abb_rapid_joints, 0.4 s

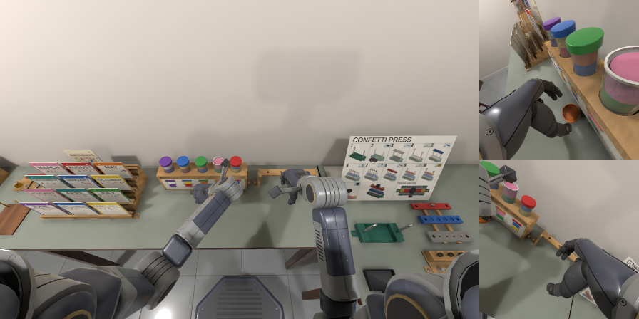R joints 3 -2 -8 121 -1 -82 1, 417 -166 1012, 0 0 -100, 100 7 0, 61, tips 15 9 124, 24 85 125, 6 85 125, -10 40 66, -22 39 59. L joints -11 18 -25 68 -33 -90 128, 492 140 860, 31 -2 -95, -7 -100 0, 61, tips 15 -9 125, 24 -85 125, 6 -85 125, -10 -40 66, -21 -39 60. Torso joints 734. Base. Head 0 52. Camera 108 0 1588, 61 0 -79, 0 -100 0
T_ROB_R: MoveAbsJ [2.6,-1.6,-8.1,120.9,-1.3,-82.0,1.4], vmax, fine, tool0;
T_ROB_R: g_MoveTo 61.3;
T_ROB_R: Set_thumb [15.0,8.7,124.1];
T_ROB_R: Set_index [24.0,84.9,125.0];
T_ROB_R: Set_middle [6.2,85.1,125.1];
T_ROB_R: Set_ring [-9.8,40.2,66.3];
T_ROB_R: Set_little [-21.5,38.7,59.5];
T_ROB_L: MoveAbsJ [-11.3,18.0,-24.8,67.6,-32.9,-90.3,128.3], vmax, fine, tool0;
T_ROB_L: g_MoveTo 61.1;
T_ROB_L: Set_thumb [15.0,-8.8,124.7];
T_ROB_L: Set_index [23.9,-84.7,125.3];
T_ROB_L: Set_middle [6.4,-85.1,125.3];
T_ROB_L: Set_ring [-9.8,-40.1,66.1];
T_ROB_L: Set_little [-21.4,-39.1,59.6];
Set_torso [734.3];
Set_base [0.0,0.0,0.0];
Set_head [0.1,52.0];

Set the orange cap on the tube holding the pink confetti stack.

T_ROB_R: MoveAbsJ [2.6,-1.6,-8.1,120.8,-1.3,-82.0,1.4], vmax, fine, tool0;
T_ROB_R: g_MoveTo 61.2;
T_ROB_R: Set_thumb [14.8,8.4,124.1];
T_ROB_R: Set_index [24.0,85.1,125.0];
T_ROB_R: Set_middle [6.2,85.2,125.1];
T_ROB_R: Set_ring [-10.7,40.2,65.9];
T_ROB_R: Set_little [-21.0,38.8,58.7];
T_ROB_L: MoveAbsJ [-11.8,19.6,-24.5,61.6,-32.3,-86.5,130.6], vmax, fine, tool0;
T_ROB_L: g_MoveTo 61.3;
T_ROB_L: Set_thumb [15.1,-8.4,123.9];
T_ROB_L: Set_index [23.9,-84.5,125.3];
T_ROB_L: Set_middle [6.3,-84.6,125.5];
T_ROB_L: Set_ring [-10.2,-40.2,66.3];
T_ROB_L: Set_little [-21.1,-39.1,60.2];
Set_base [0.1,0.0,0.0];
Set_head [0.0,51.9];
